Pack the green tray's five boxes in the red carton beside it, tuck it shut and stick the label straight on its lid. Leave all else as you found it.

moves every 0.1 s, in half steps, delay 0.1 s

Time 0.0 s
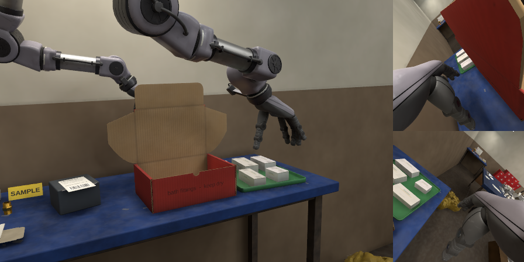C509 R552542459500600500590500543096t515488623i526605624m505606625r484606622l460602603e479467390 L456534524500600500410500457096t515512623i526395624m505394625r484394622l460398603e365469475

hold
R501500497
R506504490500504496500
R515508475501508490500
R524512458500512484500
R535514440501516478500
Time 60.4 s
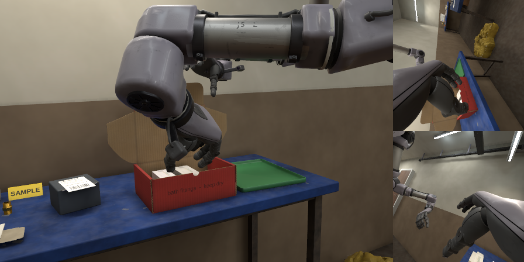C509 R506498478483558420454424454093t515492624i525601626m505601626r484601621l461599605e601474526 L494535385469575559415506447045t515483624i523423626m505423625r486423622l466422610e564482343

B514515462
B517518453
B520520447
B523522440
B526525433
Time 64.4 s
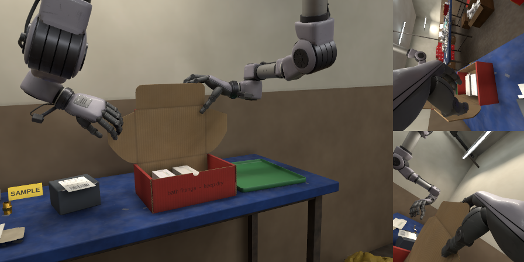C509 R498513520418553479448415488094t518492624i526602625m505601626r484601621l461599605e580483467 L433535473532576557409507541045t515483624i523423626m505423625r486423622l466422610e438482392

R509518484533486516500 L498502506
R509526484537488517500t493500500 L498502506498500499500
R509534484537490517500t493499499i499495501
R509542484535492516500t493498499i499494502 L501500504
R508548486533496516500i499494502 L499502504
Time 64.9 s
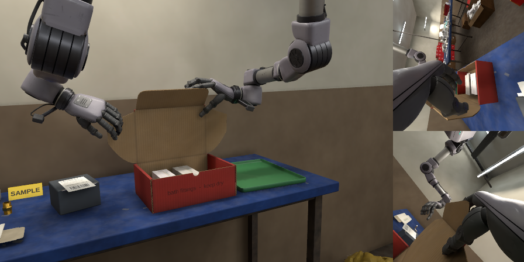C509 R500518516413546485463417458092t517495625i526604624m505601626r484601621l461599605e578483469 L433536474532576556409508541045t515483624i523423626m505423625r486423622l466422610e438482394

R507548490528498512500t495496498i499492502 L498502506
R507546491521498508500i499491502 L498500506498500499500
R514520496513498504500t498494498i499491502 L498500506
R527488499510498501500i499492502
R551456504509498498500t499495499 L501502502
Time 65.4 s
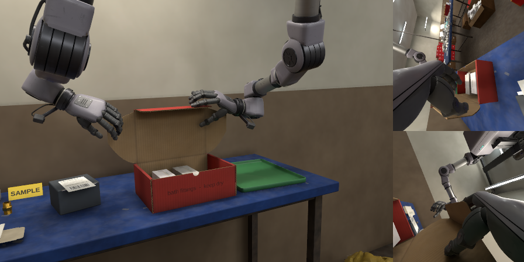C509 R502527513408539493472425440092t513494624i526602625m505601626r484601621l461599605e575482471 L432536476532576556409508541045t515483624i523423626m505423625r486423622l466422610e438482396

R567440506510496494500 L501502504
R570458511516492486500t500498499
R564490516524488482500i500499500 L499502504
R557512518529486479500t501500500 L497502503498500499500
R551522519529486479500i500501500
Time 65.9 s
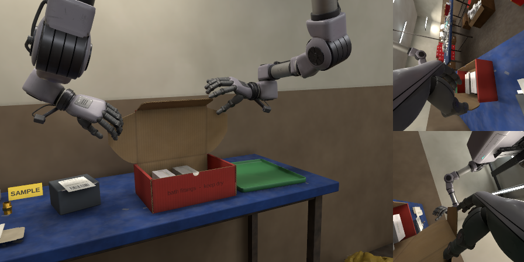C509 R517518515413548494470437429094t513490623i525597626m505601626r484601621l461599605e592480469 L432537477532576556409508541045t515483624i523423626m505423625r486423622l466422610e438482398

R542528520529488479500t501502501i500503500 L499500502
R536532521529488479500t501502501i500504499 L499500502
R529536523529486477500t501502501 L499500504
R521540522529486477500 L499500504
R515542521527488479500
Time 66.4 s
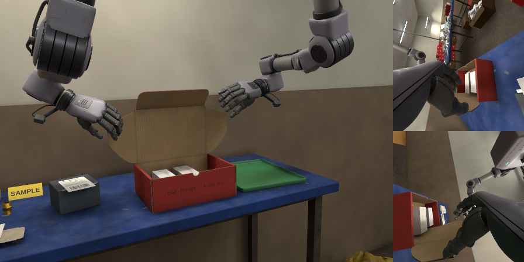C509 R530528522426567500471468410094t514492624i525600626m505601626r484601621l461599605e592479473 L432537478533577555409509541045t515483624i523423626m505423625r486423622l466422610e438482399

R511540520524490480500 L499502502
R508532517521492485500
R505522512515494490500
R503512505506496493500
L500500500
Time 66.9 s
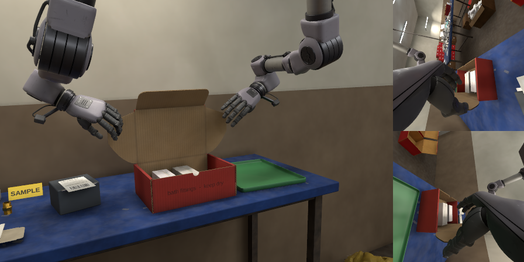C509 R533537526435576508475489404094t515492624i525601625m505601626r484601621l461599605e587480473 L432537478533577555409509541045t515483624i523423626m505423625r486423622l466422610e438482400

hold
hold
R490504512493498496500t500501500i500498500m500499500r500497500 L496504513491502495500t500502500i500498500m500498500r500498500l500498500
R479506523486494492500t500505500i499494500m500496500r501494500l500498501 L496506530482506491500
R469504529482494489500t500508500i499492500m500492500r501491500l501495502 L496504545480508490500
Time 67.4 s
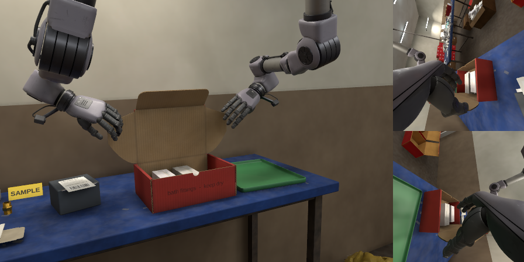C509 R532538527437578505476487404093t515493624i525600625m505601626r484600621l461599605e584480475 L432538478534578553410512541046t515484624i523423626m505423625r486422622l465422610e438482402

R468506518482496489500t500509500i499491500m500490500r501490500l502493503 L502506538480506490500
R470508502488500492500t500510500i499490500m500489500r501490500l502493503 L514508525485500494500
R472506490495506496500t500510500i499490500m500490500r501490500l502493502 L524506517492494498500
R478506481499510498500t500511500i500495500m500490500r501494500l502492501 L531506509498490499500
R483506481501514498500t500503500i500496500m500495500r500495500l501494500 L528506504499488502500
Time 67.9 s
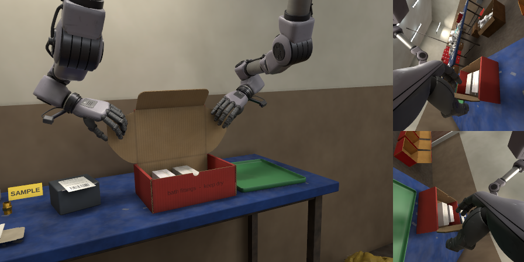C509 R524539530443582495476477406063t515507625i524585626m505586626r486585621l463589609e571477483 L434539487541582541412524540049t515485624i523422626m505421625r486421622l465421610e438479419

R488504482501522498500t500503500i500496500m500496500r500497500l501495500 L521504500498478501500
R496504478499530496500t500499500i500499500m500499500l501496500 L520504489496470501500
R501504475497536495500t501508499i500497499m500497499r500495500l501494500 L519504483495466503500
R499502475499538498500t501518498i499492499m500495499 L519504485495464503500t501499500
R498502477501536498500t502525496i499489499m500494499l500498500 L520504487498462501500
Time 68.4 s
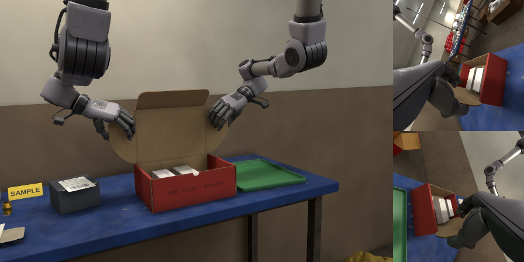C509 R522541525446584507454478414053t515512624i523580625m505579625r486579621l465579609e578482471 L440540486530584546405523519050t514486624i523422626m505421625r486421622l465420609e445484407

R496504476500536500500t501515498i500495500m500497500l500498500 L520504489500462500500
R494504477500538500500t501510498i500494499m500493499r500497500 L522506490501462498500
R492504477499538502500t501503500i500497500m500494500r501494500 L524506490502462499500t502498500
R492504477499538504500t501501500i500499500r501491500 L523504492502462499500
R490504476499538504500t501499501i500501501 L525504493503462497500t502497501
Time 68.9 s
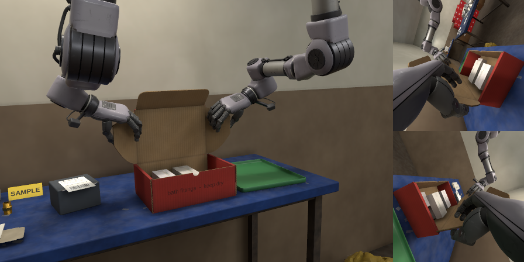C509 R521541519452584525427478435027t515527623i522568624m505570624r487573621l465579609e586485453 L445541483512584553404523485051t514487624i523422626m505421625r486421622l465420609e454486390

R485502473494536507500t501499501i500502501 L531502492503464490500t502497501
R482500468485530510500t501499500m500501500 L538500492501470484500t502496500
R479496465475520514500t501500500i500501500 L542496497497480474500t502496500
R472494465469508514500t501500500i500501500l500499500 L545492502493490467500
R466492474469502514500t501498500i500504500m500505501r499508500l501498500 L543492510491496466500
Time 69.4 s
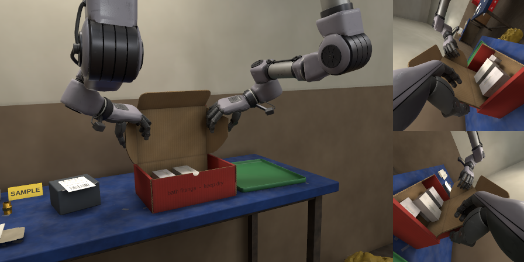C509 R517541512454584529414467461033t514521624i523570625m505569625r488566621l466577609e588485439 L453541481507584554416534458051t515487625i523422626m505421625r486421622l465420610e465486380

R465492478470502512500t501495500i501507500m500508501r499512500l500501500 L540492513490498468500t501495499
R479496486481500507500t502494500i501507500m500508500r499511500l499503500 L524496509493500479500
Rt502496500m500505500 Lt500495499
R501500498498500501500t502499500
Rt502501500
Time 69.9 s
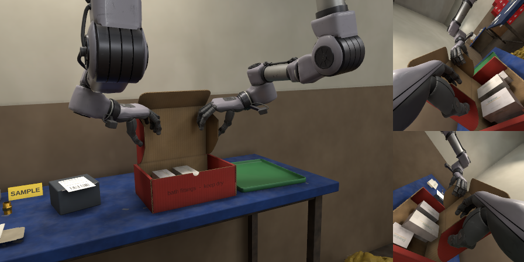C509 R510539506448584513417453470051t514512624i523578625m505578625r486578621l465579609e585486440 L462540483524584549426548454049t516485624i523421626m505421625r486421622l465420610e467486383

hold
Rt502503500 Lt500497500
R496500499498500501500 L504500501499500498500
R487498494491500504500t502504500 L512496508496500491500
R481498493486500504500 L518496511496502486500
R487498496491500504500t501505499 L512498508
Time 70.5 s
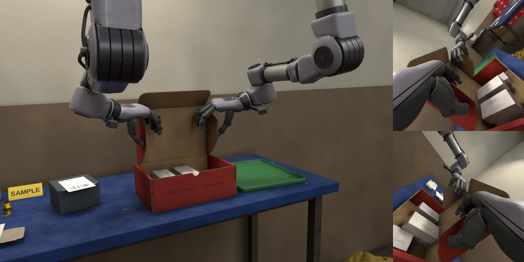C509 R509539506446584510418451472052t515512624i523579625m505579625r486579621l465579609e584486440 L463539484526584548427550453049t515485624i523421626m505421625r486421622l465420610e467487384

hold
hold
Rt501504500
R508496500498502499500t501501500i500503500m500503500r500503500l499503500 L495496495499498498500t501500500i500498500m500498500r500498500l500498500
R529484500494504500500t501497501i501506500m500507500r499507500l499506500 L482484476497494495500t501504500i501494500m500494500r500495500l499495500
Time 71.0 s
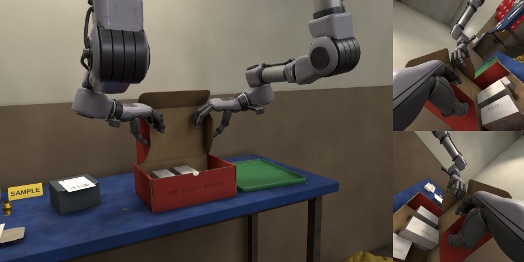C509 R507539505445583506419448474050t516514624i523579625m505579625r486579621l465579609e583486441 L465539485530583547428552453048t515485624i523421626m505421625r486421622l465420610e467487386

R554472501489508501500t500492501i501509500m500509500r499509500l499506501 L466470457494492492500t501509500i501491500m500491500r499492500l498492500
R574460502485512500500t500487500i501510500m500510500r499510500l499506500 L454460443491488489500t501513500i501490500m500490500r499490500
R576452509482514499500t500485499i501511500m500510500r499510500l499506499 L448452448488484484500t500516500i501490500m500490500r499489500l499495499
R555450520477518500500t500487499i501511500m500511500r499510500l498509496 L452450470485482481500t500513500i501490500m500490500r499489500l498491497
R528452533473522501500t499493500r499508500 L456450500483480479500i501492500m500492500r499492500
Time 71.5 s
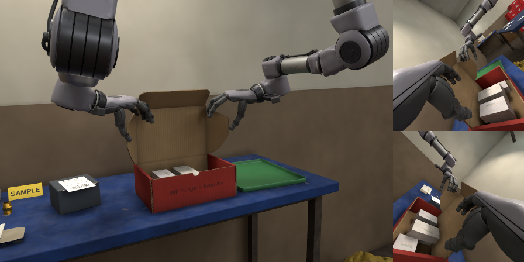C509 R524529506446584501416446489081t516498624i525594625m505594626r485594622l463590609e606478443 L454529473534584543440554441081t515502625i525407626m505407625r485406622l463410609e452482369

R507454541471522500500l499506498 L463454521483478479500t500502500m500495500l499494497
R494460542473522501500 L470460531483478479500
R490462543473522499500t500501500 L472462534483478479500
R490460543473522499500 L472460534483478479500
R490460543471522500500 L472460534481476478500
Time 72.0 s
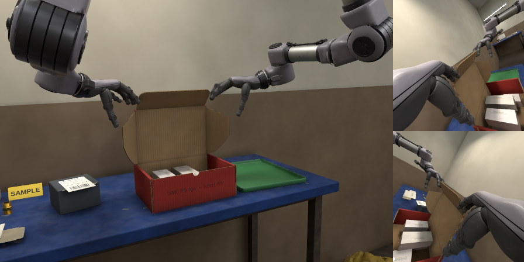C509 R524518516445583491417447518091t515494624i525599625m505599625r484600622l461597606e610476449 L446518478542583537462553424091t515507624i525401626m505401625r485401622l462406607e446481370

R490462543473522501500 L474460534481478478500
R490462541473522499500 L474462534483478479500
R487464538473522499500 L476464533483478481500
R484466535471524500500 L484468533483478479500
R480472528471522500500 L493472533483478479500
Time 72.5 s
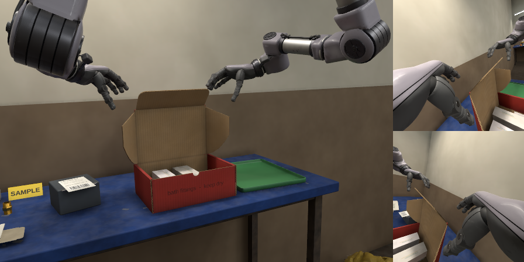C509 R522508527443580481424457548090t515494624i525599625m505599625r484600622l461597606e607477455 L439508487551580533490543410091t515507624i525401626m505401625r485401622l462406607e442482376

R476478520473522499500 L499478533481478478500
R469484514473522499500 L507484533481478478500
R462490508473522501500 L515490533483478481500
R460494501471522500500 L524496534483478481500
R456500494471522498500 L532500532483478479500
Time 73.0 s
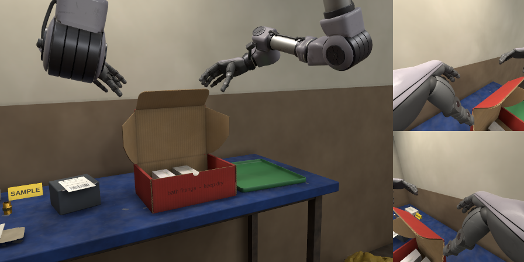C509 R514502532438573473437473573090t515494624i525599625m505599625r484600622l461597606e596482455 L440502496560574531517526405091t515507624i525401626m505401625r485401622l462406607e450485387

R453504491473522499500 L537504531481478478500
R451506488473522499500 L539506530481478480500
R455506491475520499500 L537504529485480481500
R463504492480516498500 L529504523488484484500
R475502493486510498500 L518504516491490489500
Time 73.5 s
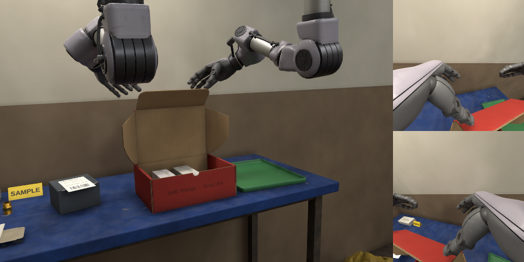C509 R500503529432565468454496589090t515494624i525599625m505599625r484600622l461597606e571487447 L451502506568565533541504409091t515507624i525401626m505401625r485401622l462406607e473487401

R488500497 L509500507
L503500503
hold
L500500500
R505504489t500503500i500497500m500498500r500497500l500501500 L506502487t500498500i500501500m500502500r500502500l501504501
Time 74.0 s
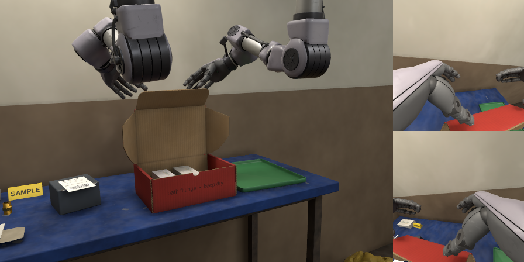C509 R498503529431564467457501590090t515494624i525599625m505599625r484600622l461597606e568487447 L453503507569564533543499410091t515507624i525401626m505401625r485401622l462406607e475487403

R523516455501500502500t500507500i499493500m500494500r501494500l500498501 L522514452501500502500t500494500i500505500m500506500r500505500l501507502
R538526424t500509500i499491500m500491500r501491500l501495502 L536526423t500492500i499508500m500509500r501508500l502508501
R541532420502500501500t500510500i499490500m500490500r501490500l502493503 L539532420502500501500t499490500i499510500m500510500r501510500l501507500
R530530440503500503500t500510500i499490500m500490500r501490500l502492503 L530532440504500501500t499490500i499510500m500511500r501510500l502508499
R521532456503500503500t500511500i499490500m500490500r501490500l502493501 L520534458506500502500t499490500i499510500m500511500r501510500l502508500
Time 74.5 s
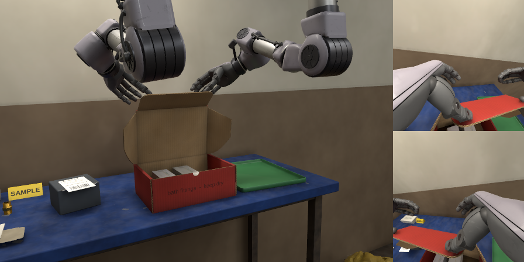C509 R504507516431564468457499590070t515504624i524589625m505590625r485590621l463591608e576486433 L459507494568565534543501410073t516497625i524410626m505410625r485409622l465418610e483486389

R518536466506500502500t500511500i499490500m500489500r501489500l502491500 L516538465506500502500t499490500i499510500m500511500r501510500l501504500
R513542475506500502500t500511500i499490500m500489500r501489500l502491499 L511542474505500504500t499491500i499510500m500510500r501511500l501504500
R509544484507500504500t500503500i500495500m500495500r500495500l502491500 L509542484507500504500t499491500i500505500m500505500r500505500
R504542495507500504500t500502500i500496500m500496500r500502500l501496500 L502542494507500504500t499497500i500505500m500504500r500499500
R499540502507500504500t499499500i500499500m500499500r500500501l501496500 L498540501507500504500t499496500
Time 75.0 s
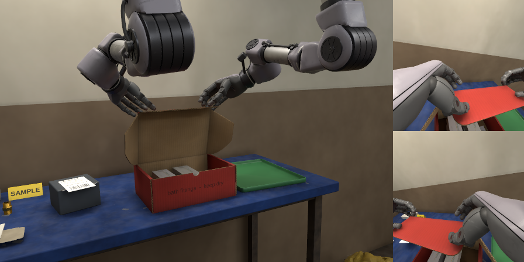C509 R508517507429564471457493590040t516519624i523574625m505574625r487575622l466577609e582484423 L463517486567564537543507410042t516482625i523425626m505426625r487425622l466426609e486483378

R495534509507500504500t499505499i500497499m500498499r500499500l501494500 L495534509507500504500t499496499i500504499r500501500l501503500
R492530512506500502500t499511498i500495499m500497499 L494528513506500502500t499490498i500505499m500503499l501505500
R492524514504500501500t500514498i500494499m500496499r500497499 L491524516504500501500t499488498i500506499
R491520516504500501500 L491522516503500503500t499492498i500504499r500502499
R493518517t500510498i499493499m500495499l501497500 L492518514503500503500t499494499i500504499m500504500l501503500
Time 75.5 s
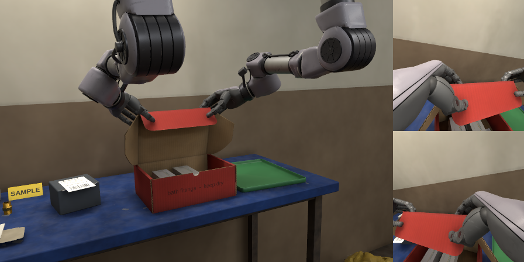C509 R507526509427563475458487590033t516523624i523570625m505572625r487575621l467569609e582484426 L462526488566564541543513411033t517477624i523430625m505428625r487424622l467431609e482484378

R492516514502500501500t499504500i500495500m500496500l501496500 L494516513t498499500i500503500m500503500r500501500l501503500
R492514512t498500500i500497500l501496500 L494512513502500501500t498502500i500501500
R494512513502500501500t497497500i500499500 L494510513i500501500l500502500
R495510511t497497500i500501500 L495508511t499502500l500502500
R495508509t498498500m500501500r500501500 L495506509
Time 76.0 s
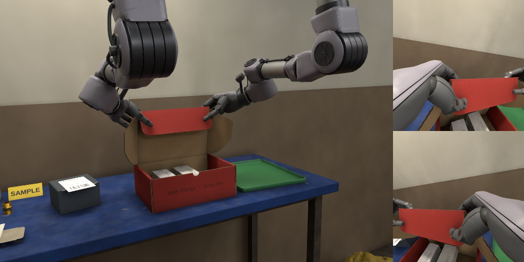C509 R505530513426563476458485589026t517526623i522567625m505568625r487573621l468565609e580485430 L460530492565563542543515411028t516475623i522432625m505431625r487426622l468435610e479485382

hold
Rt499499500m500501500 L499502502
Rt499498501
hold
R500494500t499500500 L501496498i500501500
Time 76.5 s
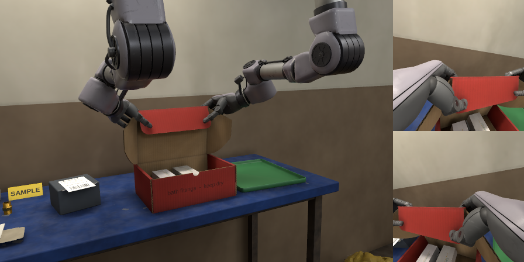C509 R505531515426563476458484589031t516523624i522569625m505569625r487574621l468565609e580486431 L459530493565563542543515411030t516476624i522432625m505431625r487426622l468436609e478486383

R502478499502498501500t500501499i500499500 L501480496501502502500t500499500i500501500
R505464497i500501500 L500464494501504502500t500499500i500500499m500499500
R509456498502496501500m500501500r500501500l500501500 L496456491502504501500t500499500i500500499r500499500l500499500
R513454499502494501500t501500500i500501500m500502500r500502500l500502500 L491456489504506501500t500501500i500499500m500499500r500498500l500498500
R523454508504494501500i500501500m500502500r500502500 L479456486503508503500m500499500r500498500
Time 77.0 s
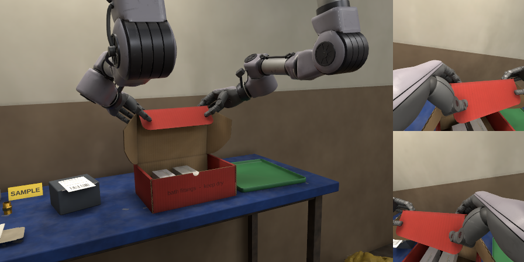C509 R506524514427563475456483588033t516521624i523570625m505570625r487574621l468565609e582485430 L459524492565564541541517410033t516478624i523430625m505430625r487426622l468436609e478485381

R535458516506490502500t500496500i500504500m500504500r500504500l499504500 L464458481503510503500t499504500i500497500m500496500r500496500l499496500
R549470531508486502500t499492500i501509500m500508500r499507500l498510500 L445470480505514504500t499509500i501492500m500491500r499493500l498491500
R558492544510480503500t499489500i501511500m500511500r499510500l497513500 L430492482509518507500t499514500i501489500m500489500r499490500l497487500
R561522555512474501500t499488501i501512500m500512500r499511500l497515500 L419522485510524509500t499513500i501488500m500489500r499489500l497484500
R555544555512474501500t500490501i501510500m500510500r499509500l497512500 L424546491510526507500t500509500i501489500m500491500r499491500l497488500
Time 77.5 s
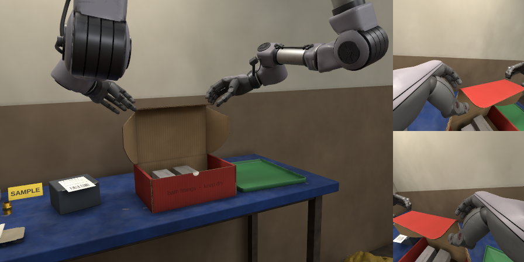C509 R519516521430565470444476579053t515512624i524581625m505581625r486585621l465578610e604479448 L445516486567565536527524407055t515489624i523420625m505419625r486415622l466423610e450483374

R531552538510480503500t500495500 L451554498509520507500t500504500m500494500r500496500
R510550517508488502500r500501500l499503500 L480548503505514504500
R501530502504494501500r500498500 L499528502r500502500l500498499
hold
Ll500499500
